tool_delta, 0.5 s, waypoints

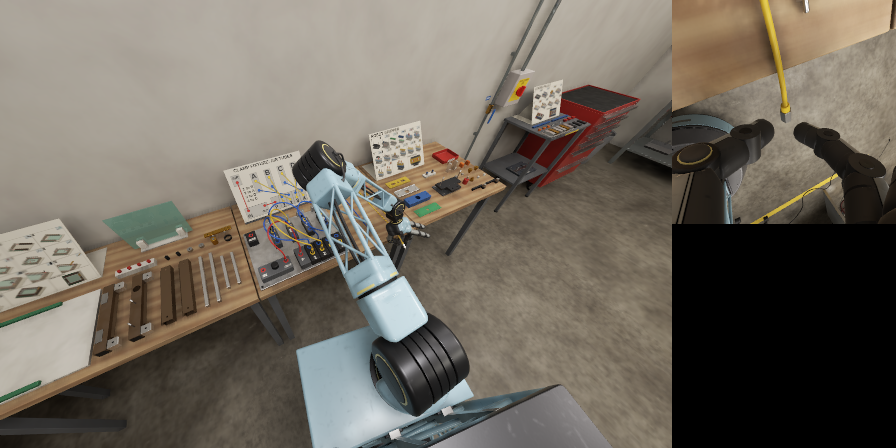R 343 949 717, 36 93 3, 92 -36 15, 19, tips 0 -22 176, 30 125 157, 0 20 178, -30 124 157. Base. Head -17 49. Camera 1835, 0 75 66, 100 0 0

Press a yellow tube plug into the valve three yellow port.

R500498505499498499505t500497500i500500500m500503500r500501499 B500500500 E501500
